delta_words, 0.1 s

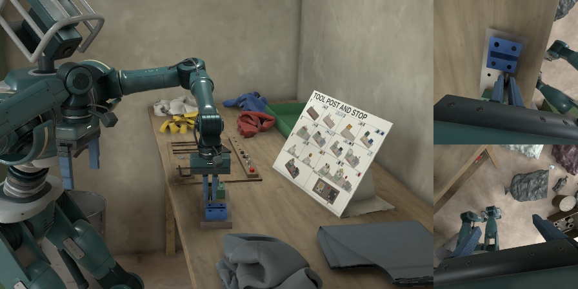R -290 460 1147, 0 100 0, -25 0 -97, 110. L -16 659 1475, 0 100 0, -100 0 -2, 11. Base. Camera 1519, 0 32 95, 100 0 0

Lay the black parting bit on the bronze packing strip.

L left 1 away 6 close 11 B500500500
